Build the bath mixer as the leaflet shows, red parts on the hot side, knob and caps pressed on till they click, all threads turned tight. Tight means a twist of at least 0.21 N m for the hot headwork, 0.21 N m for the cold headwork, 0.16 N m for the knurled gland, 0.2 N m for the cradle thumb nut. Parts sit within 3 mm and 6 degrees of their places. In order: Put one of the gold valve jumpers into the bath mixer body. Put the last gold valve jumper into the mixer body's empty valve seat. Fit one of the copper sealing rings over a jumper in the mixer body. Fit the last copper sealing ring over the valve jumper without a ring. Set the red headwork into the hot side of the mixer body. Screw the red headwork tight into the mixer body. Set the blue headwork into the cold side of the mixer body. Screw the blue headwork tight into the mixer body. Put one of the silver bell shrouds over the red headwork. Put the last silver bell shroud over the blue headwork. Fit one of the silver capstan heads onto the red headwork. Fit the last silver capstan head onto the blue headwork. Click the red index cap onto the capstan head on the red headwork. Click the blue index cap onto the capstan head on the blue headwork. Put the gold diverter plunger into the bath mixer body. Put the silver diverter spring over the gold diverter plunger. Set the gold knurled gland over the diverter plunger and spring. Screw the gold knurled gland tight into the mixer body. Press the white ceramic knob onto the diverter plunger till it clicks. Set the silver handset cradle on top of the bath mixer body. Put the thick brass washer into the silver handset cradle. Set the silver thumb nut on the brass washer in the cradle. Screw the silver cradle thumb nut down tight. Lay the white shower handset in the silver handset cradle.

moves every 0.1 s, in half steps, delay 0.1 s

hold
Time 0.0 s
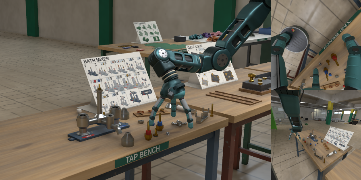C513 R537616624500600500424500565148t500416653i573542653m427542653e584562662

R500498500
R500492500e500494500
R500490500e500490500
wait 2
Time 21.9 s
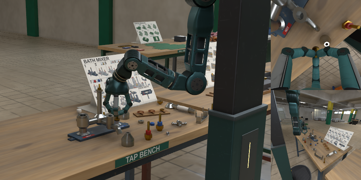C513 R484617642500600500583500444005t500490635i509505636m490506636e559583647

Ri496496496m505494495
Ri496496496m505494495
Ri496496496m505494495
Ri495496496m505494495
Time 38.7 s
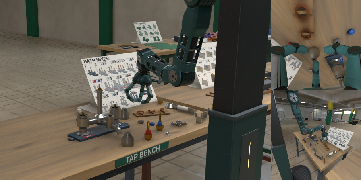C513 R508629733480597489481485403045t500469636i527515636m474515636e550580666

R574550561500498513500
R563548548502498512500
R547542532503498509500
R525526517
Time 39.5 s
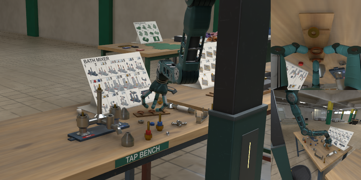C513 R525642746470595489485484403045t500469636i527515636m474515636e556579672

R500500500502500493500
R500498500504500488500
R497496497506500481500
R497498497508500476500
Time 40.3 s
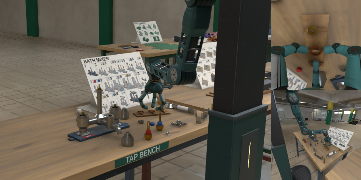C513 R525641746494600498482497402045t500469636i527515636m474515636e552580670

hold
hold
hold
R500514500
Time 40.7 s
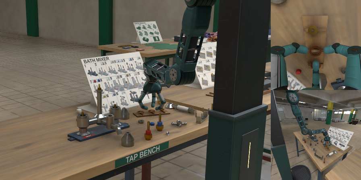C513 R525641746500600500482500402045t500469636i527515636m474515636e551580669

R500524500
R500520500
hold
hold
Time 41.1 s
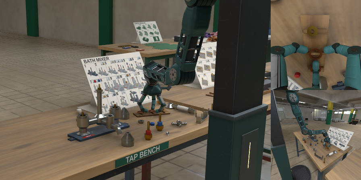C513 R525644746500600500482500402045t500469636i527515636m474515636e551579670

hold
Rt500503500i496498500m504498500
hold
Rt500504500m504498500
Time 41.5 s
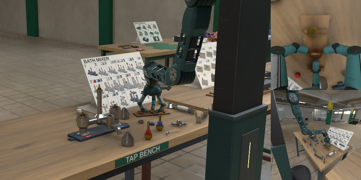C513 R525644746500600500482500402042t500470636i525515636m475514636e551579670

Rt500505500i496498500m504498500
Ri496498500m504498500
Rt500503500m504498500
Rt500503500i496498500m504498500
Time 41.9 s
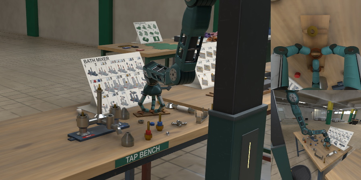C513 R525644746500600500482500402032t500475636i521512636m479512637e551579670

Rt500499500i499499500m502499499
Rt500501498i496498498m504498497
hold
Rt500504499i495497498m505497498
Rm504498499
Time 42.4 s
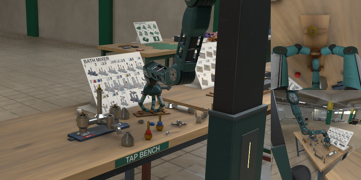C513 R525644746500600500482500402030t500475635i520511636m481511635e551579670

hold
Rt500503499
hold
R496496501
R493480505503498501500
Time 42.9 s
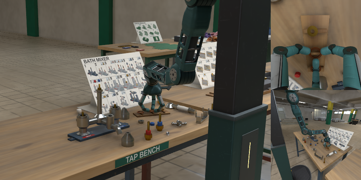C513 R525644746500600500482500402030t500475636i519511636m481511636e551579670

R472468512508494504500
R443470518511490507500
R415472517512488511500
R401474509510488511500
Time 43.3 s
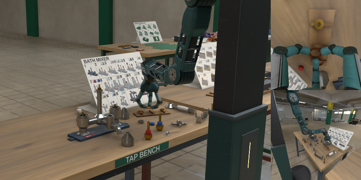C513 R519639748497600504486504401029t500475637i519511637m481511636e550579670

R395476497506490511500
R393476485503490509500i496497497m503497498
R395476473503492508500
R399476466500492506500
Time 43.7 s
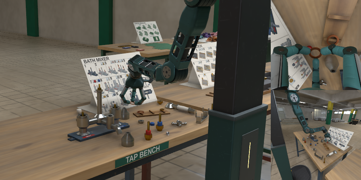C513 R497634748490599509493508401030t500475637i519511637m481511636e542577673

R403478458498494505500i497496497m503497498
R404476451498496505500i498497498m501498499
R406476444497496503500i498497498m501498499
R411474440497496503500i498497498m501498499
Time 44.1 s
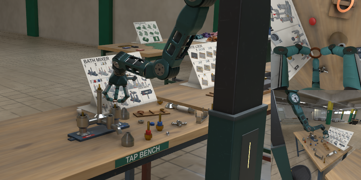C513 R476629739486599508497508400030t500475637i519511636m481511636e533574673

R417474434i498497498m501498499
R422474428i498497498m501498499
R427474424498500501500i498497498m501498499
R431472418496500501500i498497498m501498499
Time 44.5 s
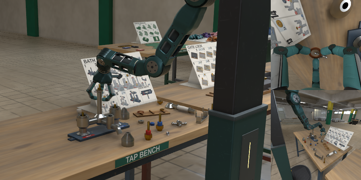C513 R458624725484599507499507400030t500475637i519511636m481511636e524571670

R436472414496500499500i498497498m501498499
R443472410497502499500i498497498m501498499
R450472405497504497500i498497499m501498499
R459476400497504497500i498497499m501498499
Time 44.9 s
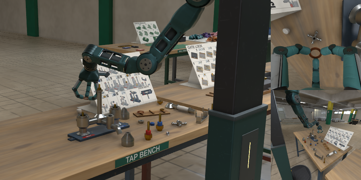C513 R445618707485599506498505400030t500476637i519511636m481511636e515567664

R470478396498504494500i498497499m501498499
R482482394497506492500i498497498m501498499
R496488393497508491500t500503498i498497498m502497499
R511498392496510489500i497497498m502497499
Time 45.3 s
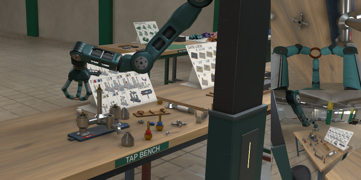C513 R438613686488599505495504400030t500476637i519511636m481511636e509564655

R528510403493514487500t500504498i497496498m503497498
R542526420493516487500i497496498m503496498
R544540444494512489500i497496498m503496498
R531548472495506493500t500503498i498497498m502497498
